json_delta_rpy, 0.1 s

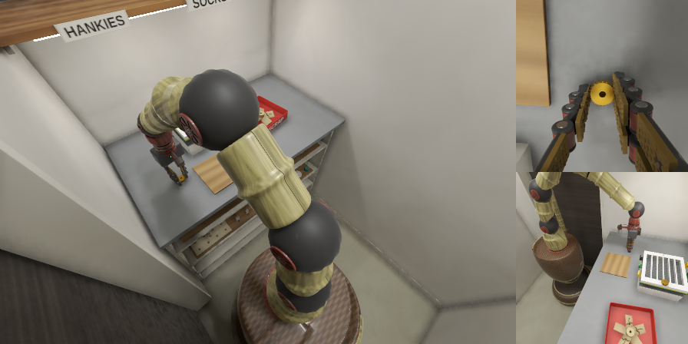R 603 59 823, 1 0 -100, -11 99 0, 25. Base. Camera 33 144 1512, 45 -39 -80, -65 -76 0

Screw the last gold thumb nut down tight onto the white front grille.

{"arm": {"position": {"x": 0.1, "y": 0.0, "z": 9.9}, "grip": 0.12}}
